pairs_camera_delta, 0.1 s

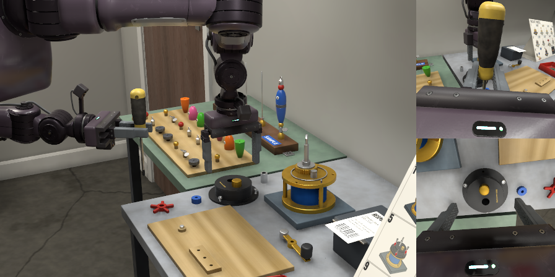R 54 52 1545, 4 93 36, -93 17 -34, 105. L -139 -19 1527, 98 4 -20, -20 36 -91, 23. Base. Camera 693, -4 -93 -36

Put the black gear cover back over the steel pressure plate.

R: position x=+1 y=+7 z=+3 | L: position x=+0 y=+0 z=+0 grip=-23 | base forward=+0 left=+0 turn_left=+0.0
